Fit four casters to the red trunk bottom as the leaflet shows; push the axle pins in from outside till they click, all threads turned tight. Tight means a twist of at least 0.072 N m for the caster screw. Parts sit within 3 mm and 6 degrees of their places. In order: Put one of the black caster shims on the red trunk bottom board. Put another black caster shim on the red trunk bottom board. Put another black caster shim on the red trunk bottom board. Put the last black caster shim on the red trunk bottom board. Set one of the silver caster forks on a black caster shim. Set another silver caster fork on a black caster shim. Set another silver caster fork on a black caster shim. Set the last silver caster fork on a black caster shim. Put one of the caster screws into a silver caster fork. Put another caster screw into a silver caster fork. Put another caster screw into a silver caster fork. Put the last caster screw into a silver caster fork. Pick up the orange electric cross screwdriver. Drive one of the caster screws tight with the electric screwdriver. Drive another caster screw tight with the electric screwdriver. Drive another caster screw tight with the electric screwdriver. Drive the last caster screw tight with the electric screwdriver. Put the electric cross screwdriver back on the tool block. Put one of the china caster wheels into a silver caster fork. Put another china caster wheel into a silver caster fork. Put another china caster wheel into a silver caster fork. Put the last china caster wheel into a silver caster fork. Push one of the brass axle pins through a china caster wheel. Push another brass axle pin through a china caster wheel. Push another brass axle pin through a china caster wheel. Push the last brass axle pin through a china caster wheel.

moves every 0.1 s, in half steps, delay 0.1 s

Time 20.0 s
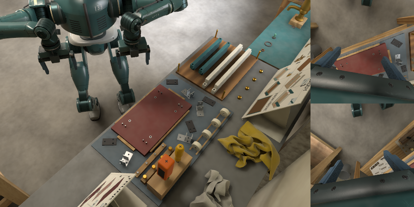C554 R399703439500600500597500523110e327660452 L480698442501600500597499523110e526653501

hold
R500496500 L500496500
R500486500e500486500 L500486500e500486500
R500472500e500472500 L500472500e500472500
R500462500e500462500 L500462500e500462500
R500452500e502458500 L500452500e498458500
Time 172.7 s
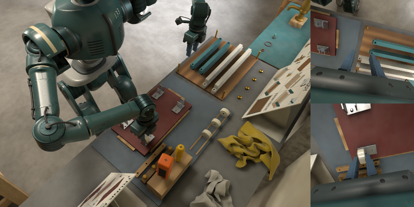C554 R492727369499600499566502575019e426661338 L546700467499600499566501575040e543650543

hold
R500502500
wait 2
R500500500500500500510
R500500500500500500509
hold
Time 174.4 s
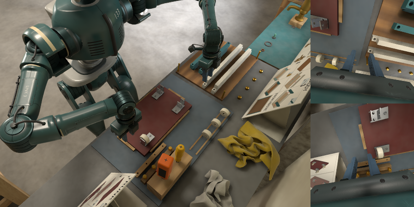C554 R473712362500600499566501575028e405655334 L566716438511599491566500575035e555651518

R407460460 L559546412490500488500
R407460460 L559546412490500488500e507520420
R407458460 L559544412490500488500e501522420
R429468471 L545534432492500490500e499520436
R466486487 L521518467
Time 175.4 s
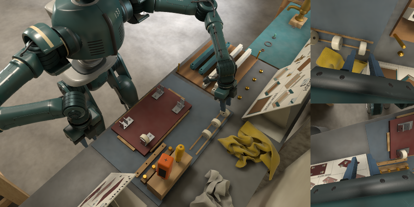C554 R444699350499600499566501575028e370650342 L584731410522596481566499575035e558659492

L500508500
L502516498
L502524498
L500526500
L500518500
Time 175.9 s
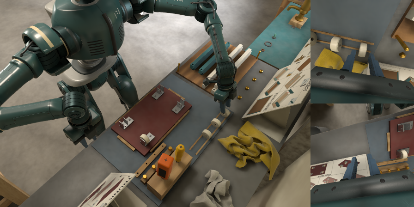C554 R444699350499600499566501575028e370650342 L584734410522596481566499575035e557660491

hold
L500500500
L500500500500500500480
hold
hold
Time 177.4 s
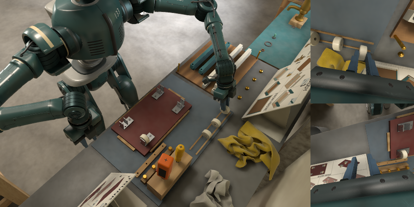C554 R444699350499600499566501575028e370650342 L582729411522596481566499575019e558658494

L405450534506500508500
L390476538510500512500
L380496541512500512500
L378504543512500512500e502496506
L378504543511500514500e502496498
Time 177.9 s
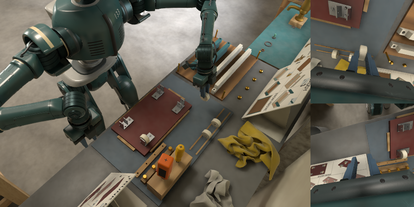C554 R444699350499600499566501575028e370651342 L556717419516598486566499575019e558652501

R500500500 L378504543513500517500e502498490
L378506543513500515500
L378504543511500514500
L386504540511500514500
L429504525
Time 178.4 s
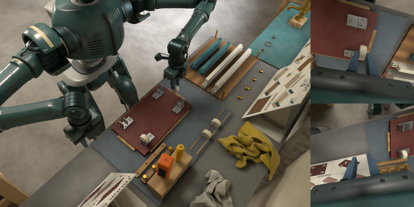C554 R444699350499600499566501575028e370650342 L523718431504600496566500575019e558653498

L476502509
hold
L500500500
L498500500
L488504512502500500500
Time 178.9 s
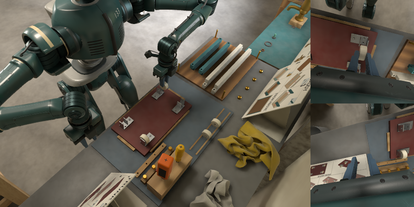C554 R444699350499600499566501575028e370650342 L514719434500600499566500575019e558654495

L477508521
L483510515
L494512506
L498518500e500500496
L500524498e500504496
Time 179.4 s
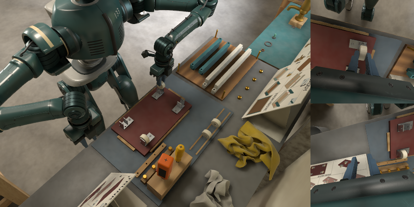C554 R444699350499600499566501575028e370650342 L510721437500600500566500575019e558655495

L502526500
L500526500
L500520500
L500512500
hold
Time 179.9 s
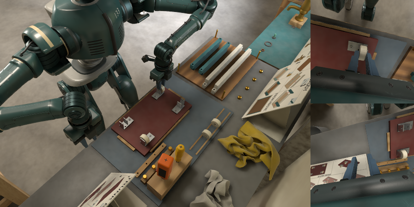C554 R444699350499600499566501575028e370650342 L510728437500600500566500575019e558658494

hold
L500500500
hold
L500500500500500500510
L500500500500500500509
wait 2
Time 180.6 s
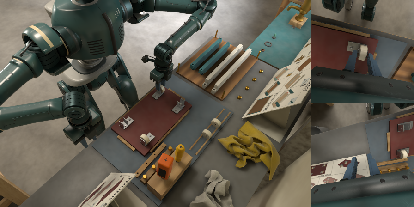C554 R444699350499600499566501575028e370650342 L510728437500600500566500575029e558658494

L502496498500500500507
L512472490
L531450479498500498500
L562460458494500494500
L588482439492500490500
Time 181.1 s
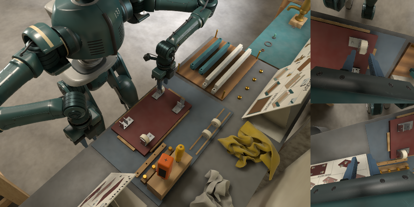C554 R444699350499600499566501575028e370650342 L514722435501600499566500575035e558655495

L603494430490500488500e500488492
L605498428488500488500e500490490
L605498428488500488500e499494480
L605498428488500488500
L607500428489500486500
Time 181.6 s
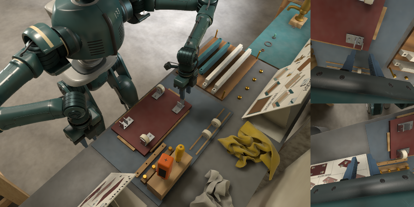C554 R444699350499600499566501575028e370650342 L540720417511599491566499575035e558652492

L603502428487500485500
L595512436488500488500
L582528445492500490500e493514462
L560548458494500494500e493518464
L539558472
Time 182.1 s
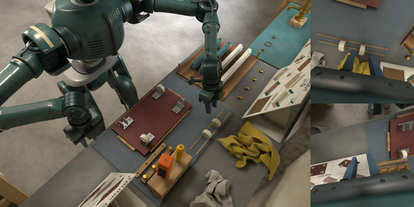C554 R444699350499600499566501575028e370650342 L567723399521596483566499575035e557655483

L519540487
L504516496
hold
hold
hold
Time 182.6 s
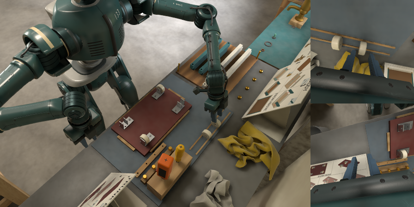C554 R444699350499600499566501575028e370651342 L572731396522596481566499575035e556659479

L500500500
Re498488502 L500504500e498494496
L500510498
L500520498
L500528500
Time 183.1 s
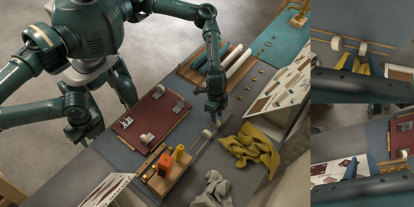C554 R444699350499600499566501575028e370649342 L572732395523596481566499575035e555658479

L500520500
L500510500
hold
hold
L500500500500502500480
hold
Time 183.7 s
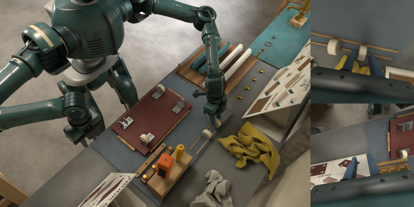C554 R444699350499600499566501575028e370649342 L572736395522596481566499575035e555661478

L500500500500500500500
hold
hold
hold
hold
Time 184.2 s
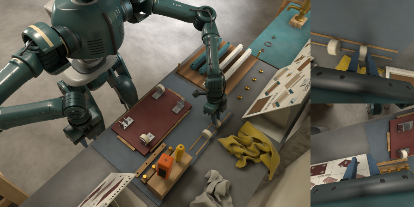C554 R444699350499600499566501575028e370649342 L572736395522596481567499575019e555661478

hold
L500484500
L496466502
L480444511
L459432522
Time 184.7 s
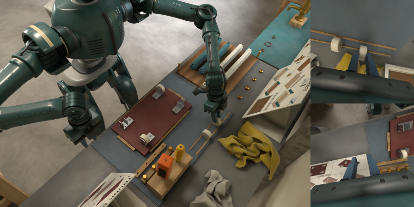C554 R444699350499600499566501575028e370649342 L571731396522596481567499575019e555659479

L443436530504500504500e507462524
L430448537510500510500e505466520
L418472545515500517500e503480514
L406492550519500523500e504494508
L402502554521500525500e502498504
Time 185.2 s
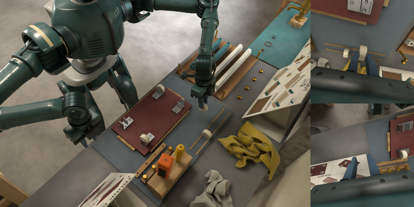C554 R444699350499600499566501575028e370649342 L553718406514598488567499574019e557651485

L408506552521498525500
L443504534515498517500
L480502511
hold
hold
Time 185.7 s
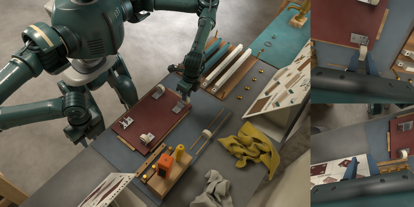C554 R444699350499600499566501575028e370649342 L537719414500600500566500575019e557651486

L486506511
L473510523500502500500
L481512517
L494512506
L500518500
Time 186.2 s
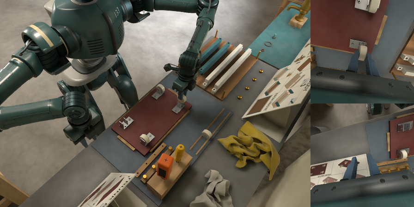C554 R444699350499600499566501575028e370649342 L533721417500600500567500574019e557652488

L502524500
L500528500
L500526500
L500520500
L500512500
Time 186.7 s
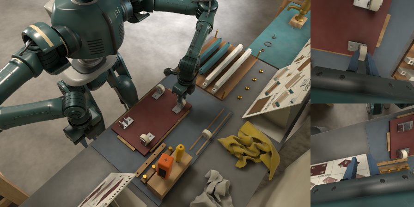C554 R444699350499600499566501575028e370649342 L534727417500600500567500574019e557656487

L500506500
hold
hold
L500502500500500500510
L500502500500500500509
hold
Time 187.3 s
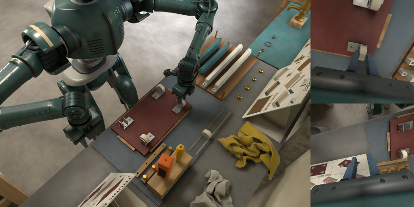C554 R444699350499600499566501575028e370649342 L534728417500600500567499574024e557656487

hold
L504484494500500500507
L513458482e500472490
L530450459494500494500
L551468428487500485500
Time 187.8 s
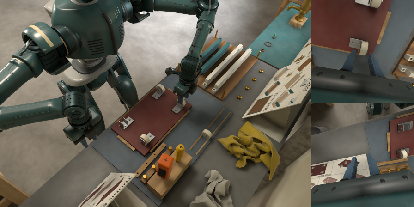C554 R444699350499600499566501575028e370649342 L536723414501600500567500574035e557654486

L566486407483500481500
L572496399481500479500
L568506403481500479500e484506443
L559520414485502481500e482510445
L549538434488500488500e484522457
